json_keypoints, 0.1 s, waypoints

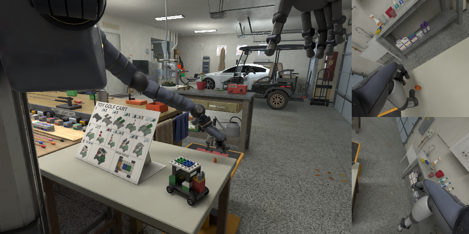R 443 -316 485, 0 0 -100, 100 0 0, 96, tips 15 -12 123, 21 106 124, 4 106 125, -13 107 122, -28 104 102. L 626 155 46, 0 0 -100, -69 73 0, 19, tips 17 -23 107, 17 -70 108, 6 -43 74, -10 -40 66, -22 -39 60. Base. Camera 83 -595 458, 39 89 -25, 92 -40 1
{"right": {"points": [442.9, -315.8, 604.7, 384.8, -315.9, 484.8, 500.8, -315.8, 484.7], "thumb": [14.9, -12.0, 123.1], "index": [21.1, 105.6, 124.2], "middle": [3.9, 106.3, 125.3], "ring": [-12.5, 106.7, 121.6], "little": [-28.2, 104.4, 102.2]}, "left": {"points": [626.1, 155.4, 166.0, 612.6, 169.2, 46.0, 639.0, 141.2, 46.0], "thumb": [17.2, -23.5, 106.6], "index": [17.3, -70.5, 107.6], "middle": [6.1, -43.5, 74.1], "ring": [-10.1, -40.4, 65.7], "little": [-21.7, -39.1, 59.9]}, "base": [0.0, 0.0, 0.000]}

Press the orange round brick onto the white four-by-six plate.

{"right": {"points": [442.1, -315.6, 605.3, 384.1, -315.6, 485.3, 500.1, -315.5, 485.3]}, "left": {"points": [625.5, 154.9, 150.9, 612.8, 169.3, 30.8, 639.3, 141.1, 30.9], "thumb": [17.1, -23.4, 106.6], "index": [17.3, -70.5, 107.5], "middle": [6.2, -43.3, 73.6], "ring": [-10.1, -40.4, 65.8], "little": [-21.5, -39.1, 59.9]}}
